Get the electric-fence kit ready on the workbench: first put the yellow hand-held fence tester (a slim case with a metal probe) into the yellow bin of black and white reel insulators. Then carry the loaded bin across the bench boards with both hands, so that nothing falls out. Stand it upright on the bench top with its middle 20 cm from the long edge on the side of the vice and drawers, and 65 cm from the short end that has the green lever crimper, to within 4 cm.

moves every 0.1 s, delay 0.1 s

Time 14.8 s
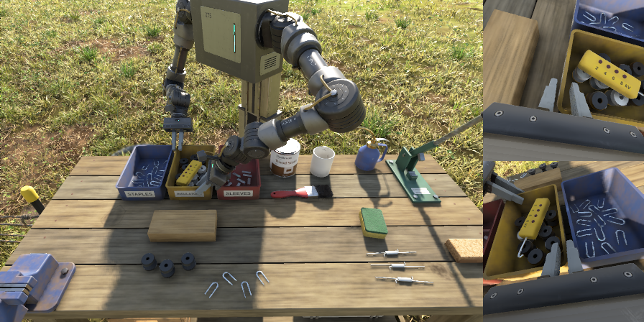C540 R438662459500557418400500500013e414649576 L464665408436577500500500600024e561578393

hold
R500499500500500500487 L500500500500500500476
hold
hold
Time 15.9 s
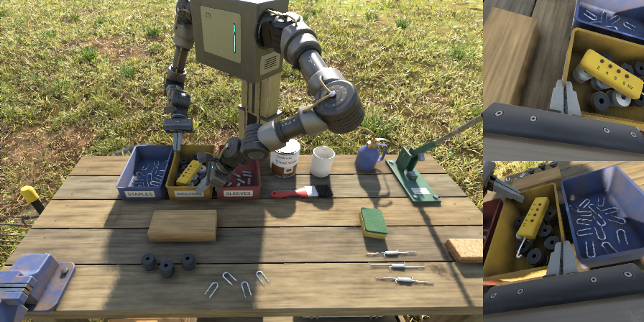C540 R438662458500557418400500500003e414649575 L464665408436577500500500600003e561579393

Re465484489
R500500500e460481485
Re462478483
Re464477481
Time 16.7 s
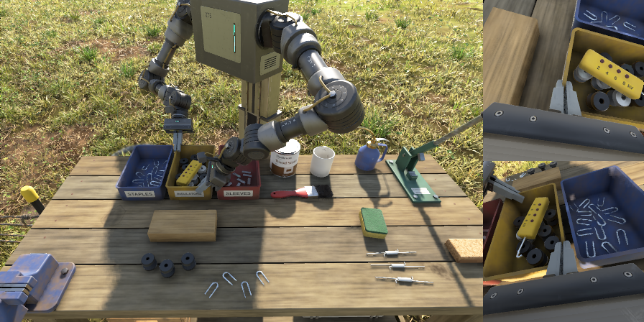C540 R438662458500557418400500500003e387632562 L464665408436577500500500600003e561578393

R500497500e480476477 L500497501
R500491500e487483485 L500490501
R500481500e491488490 L500481500
R500471501e490486491 L500470501e504481498
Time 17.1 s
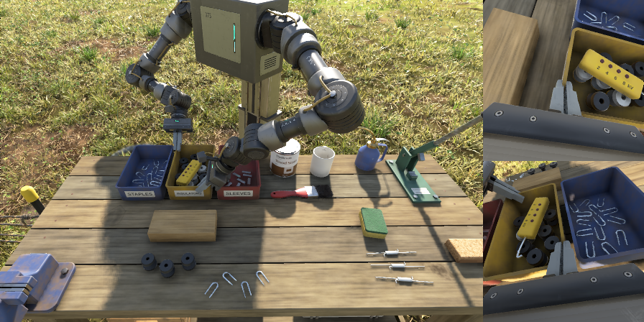C540 R438660458500557418400500500003e381624556 L464663408436577500500500600003e562577393

R501464501e487480486 L500463501e506477498
R502460499 L501459499
R505462493 L504462494
R510469481500499500500e493454444 L511469482500499500500
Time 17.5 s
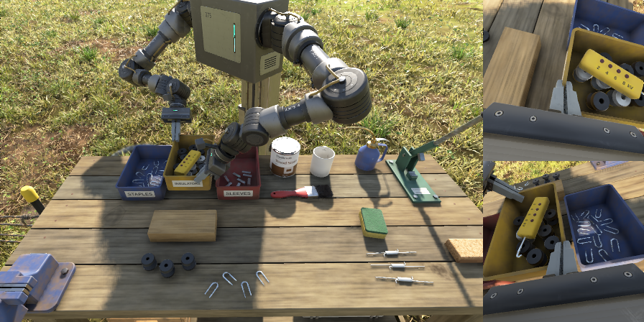C540 R439644458500558418400500501003e375613546 L465647408436576500501500600003e565568393

R516478468e507463438 L519479470
R522488459e519480446 L525490461
R525493455499499500500 L528495457501498500500
R525495455499498500500 L528497457
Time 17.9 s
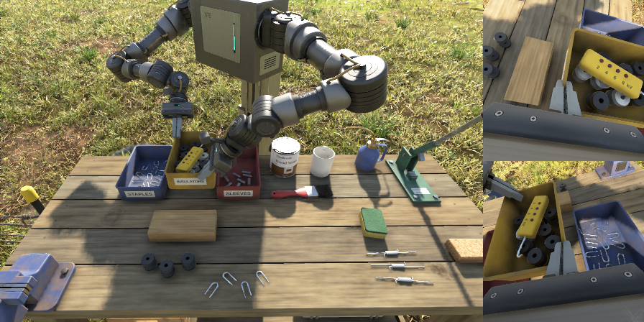C540 R445639445501558419400500499003e381603524 L472642395435576499499500600003e576564396

R525495456 L528497458500498499500
R526496457499499500500 L528498458
R527496456498499500500 L529498457500498499500
R528496456498498500500 L531498458
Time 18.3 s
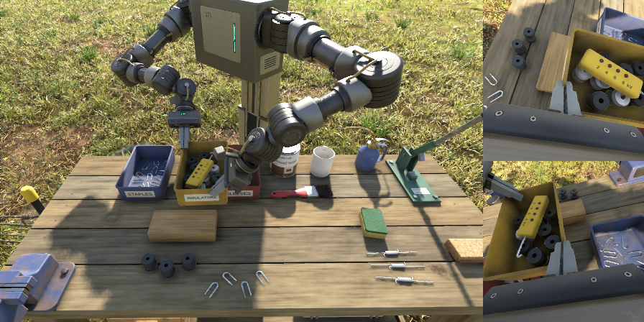C540 R456638425503558419400500497003e393601511 L484641376436576498497500600003e583563399

R529496457 L532498460500498499500
R529495460499498500500 L532498462500498499500
R530495463 L533497465500498499500
R531495465498499500500 L534497467500498499500
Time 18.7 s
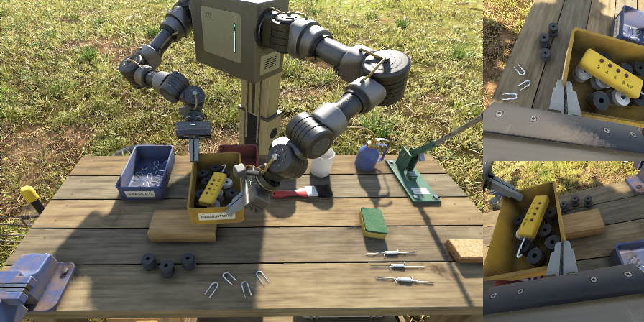C540 R466638410505559419400500494003e406597499 L495641361436576497495500600003e586563401

R532496467498499500500 L535497469500498500500
R531495472498498500500 L534497474500498500500e505495503
R527495479 L529497480500498499500
R520496485 L522496487
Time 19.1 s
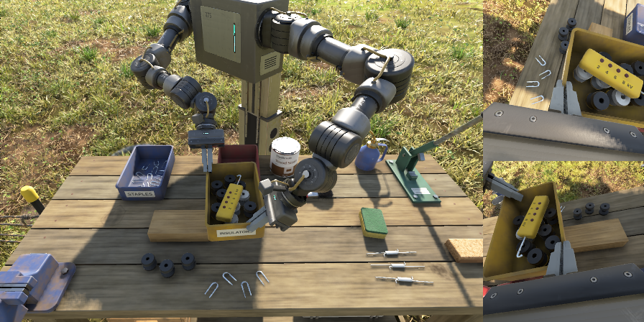C540 R480637396506559419400500492003e421594491 L510640348435576495492500600003e588562402

R513497491 L515497492
R506497497
hold
hold
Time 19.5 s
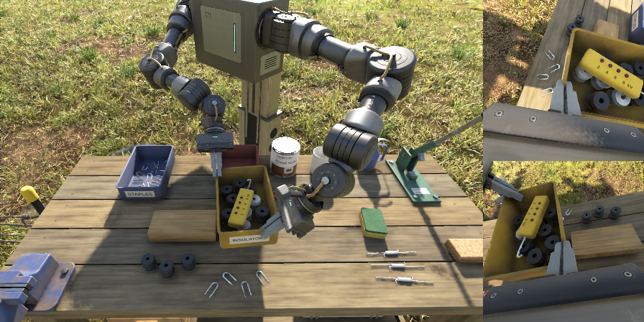C540 R483636394507558419400500492003e425593490 L514639346436576494492501600003e589562402

R500499500 L500501501
R500504500e498507501 L501506501e499506500
R500511501e498515501 L500513501e499514500
R500519501498500500500e498521501 L500521501e499520499
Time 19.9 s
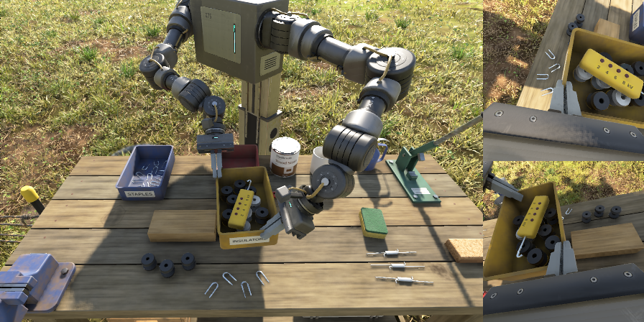C540 R484639394507558419400500492003e425596490 L514642346436576494492501600003e589564402

R499525500e499523501 L500526501e498522499
R499524500e499522501 L500525501e498522499
R500519501e499520500 L500520501e499520499
R500518501e499520500 L500519502e499520499
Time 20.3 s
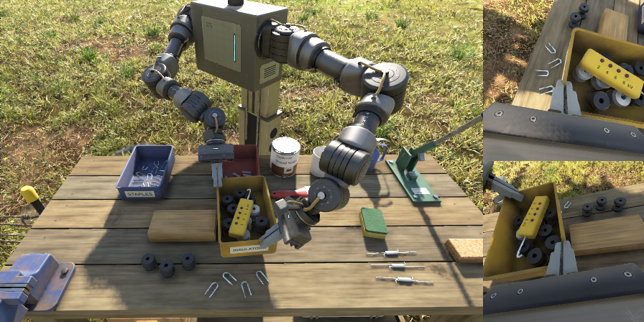C540 R483649394507558419400500492003e425604490 L514652346436576494492501600003e588573402

R500518501e499521500 L500519502e499520499
R500519501e499521500 L500520502e499521499
R500518501e499521500 L500519501e499520500
R500519500e499521500 L500520501e499521499
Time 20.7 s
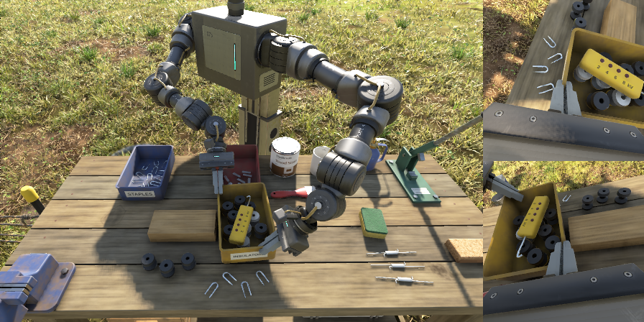C540 R483658394507558419400500492003e425613490 L514661346436576494492501600003e588581402

R500517500e499520500 L500518501e500520500
R500510501e498516499 L500511501e501517500
Le500508500
hold
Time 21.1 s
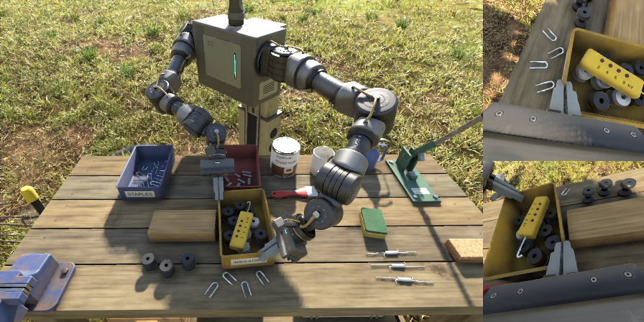C540 R484662394507558419400500492003e425619490 L514665346436576494492500600003e589588402

hold
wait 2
R499500500 L500501501
R499501500499500500524
hold
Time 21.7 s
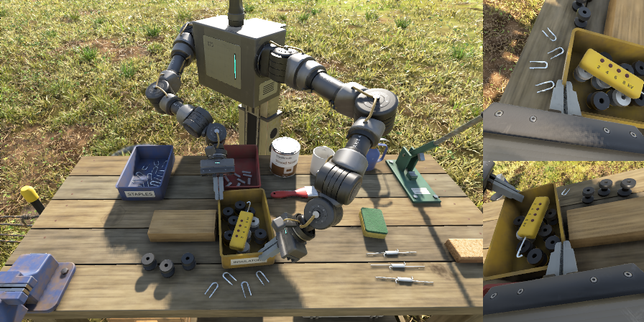C540 R484662394507558419400500491003e425619490 L514665346436576494492500600003e589588402

hold
hold
hold
hold
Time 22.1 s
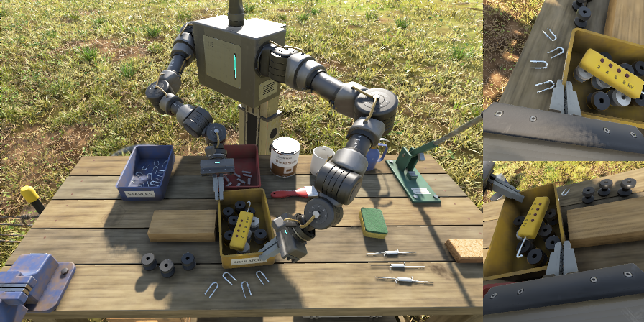C540 R483662394507557418400500492025e425619490 L514665346436576494492500600003e589588402

hold
R500500501500500500500
R500498501
R498492502
R495483504500500500540
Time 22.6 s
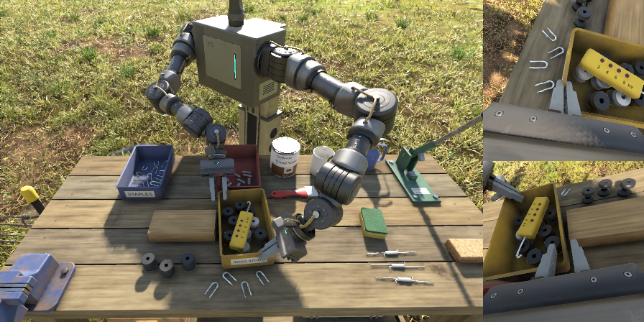C540 R483661394507557418400500492027e424619490 L514665346436576494492500600003e589588402

R489475509500500500540
R481471515500500500540 L501500500
R471471522500500500540 L506500500
R463473527500500500527 L512500500500501499500
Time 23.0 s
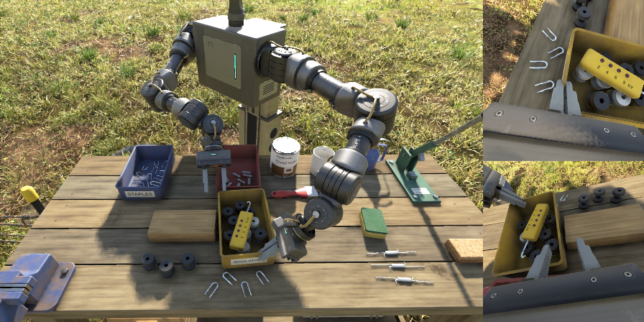C540 R476650400507557418400500491068e415617492 L515665346436576494492500600003e589588403

R459474530 L521500500500502499500
R459474531e466503518 L529500500500503499500
R460475530e469500517 L534500500500503499500
R464478527 L535500499500503499500
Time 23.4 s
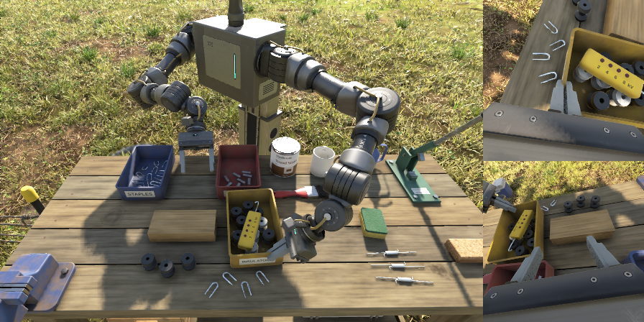C540 R462641410507557418400500491080e401618499 L523665346436576497495500600003e592588405

R471482521 L536500498500503499500
R479488515 L535501497500503500500
R489494508 L533500495500502500500
R496498503 L530500493
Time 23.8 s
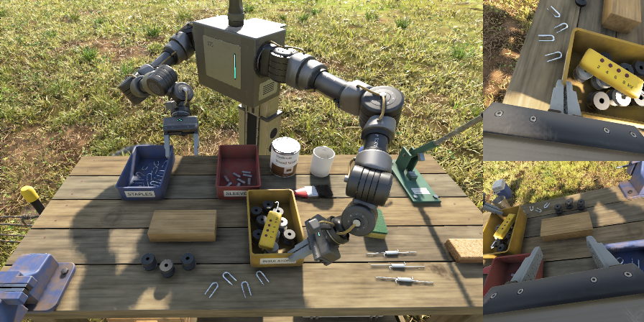C540 R452635418507557418400500491080e394615503 L537665345436576500499500600003e594588406

L527500490500501500500
L524500488
L519500488
L514500490
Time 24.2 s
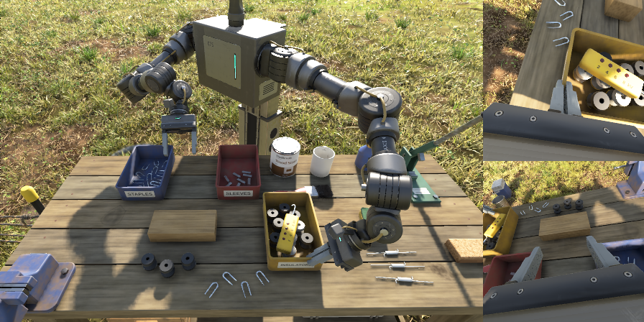C540 R452635419507557418400500491080e394615503 L548665341435576501501500600003e590588403

L508500495
hold
hold
hold
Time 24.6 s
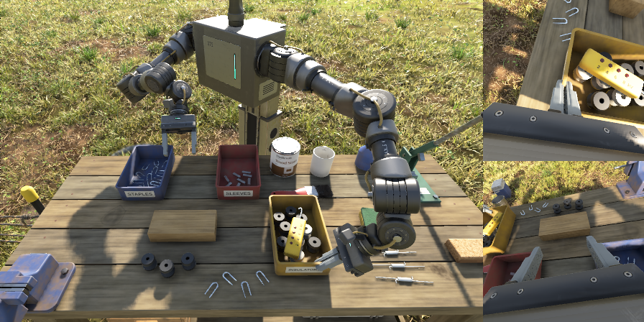C540 R452635419507557418400500491080e394615503 L551665339436576500500500600003e588588402

hold
L499501500500500500523
hold
hold
L500500500
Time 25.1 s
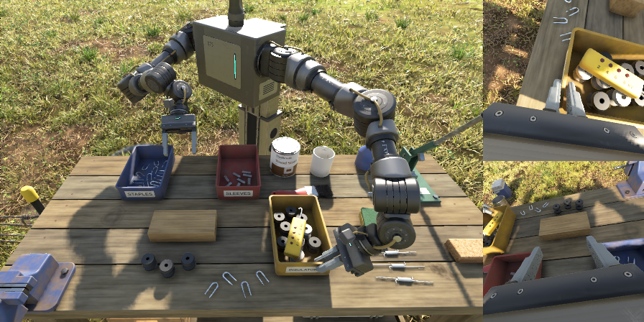C540 R452635419507557418400500491080e394615503 L551666339436576500500500600026e588589402

hold
L500499501
L500495501
L500487500
L500477500500500500540
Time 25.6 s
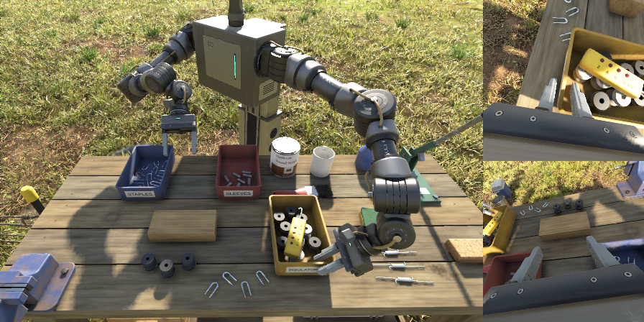C540 R452635419507557418400500491080e394615503 L551663339435576500500500600026e589588402

L499467500500500500540
L499459501500500500540
L499454501500500500540
L500458501500500500531
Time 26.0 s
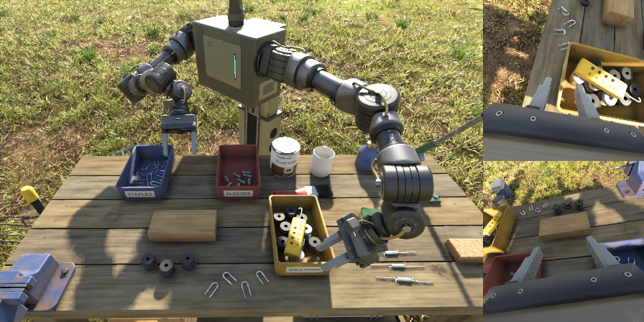C540 R452635419507557418400500491080e394615503 L551649339435576500500501600064e588582402

L499467500
L499479500e494488498
Le497493500
hold
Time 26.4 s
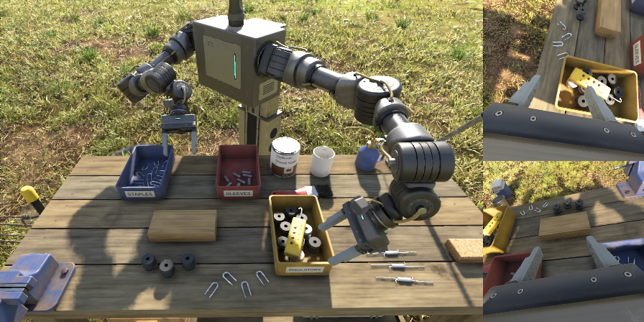C540 R452635419507557418400500491080e394615503 L551639339435576500500501600080e587577402

hold
hold
hold
hold
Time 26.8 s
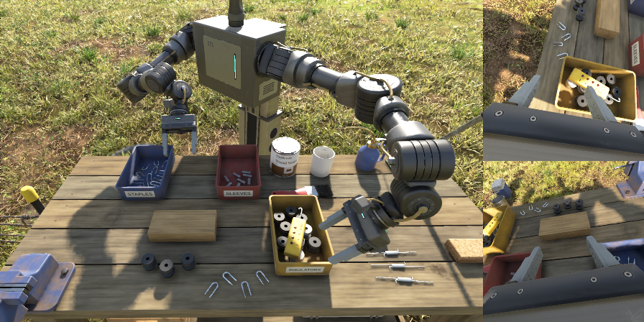C540 R452635419507557418400500491080e394615503 L551639339435576500500500600080e587577402

hold
hold
hold
hold
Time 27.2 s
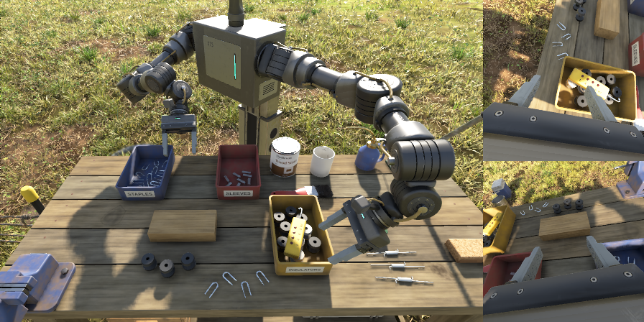C540 R452635419507557418400500491080e394615503 L551639339435576500500500600080e586577402

hold
hold
hold
hold
